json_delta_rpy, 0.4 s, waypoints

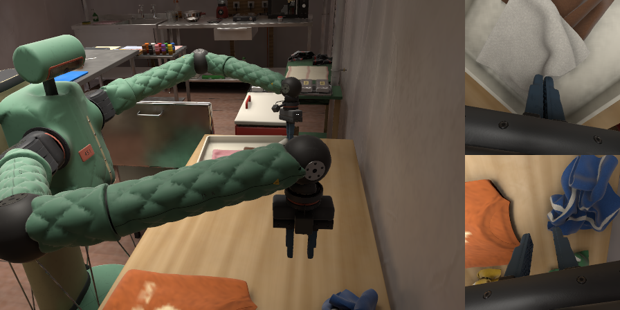R 858 -569 222, -1 0 -100, 100 0 -1, 29. L 878 297 74, 0 -22 -97, -48 85 -20, 2. Base. Camera 799 -1165 746, -10 88 -46, 99 9 -4

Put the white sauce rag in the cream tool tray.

{"right": {"position": {"x": -0.1, "y": 0.2, "z": 0.2}}, "left": {"position": {"x": 0.2, "y": 7.0, "z": -18.5}, "rotation": {"roll": -3.4, "pitch": -2.0, "yaw": -6.1}, "grip": 0.01}}
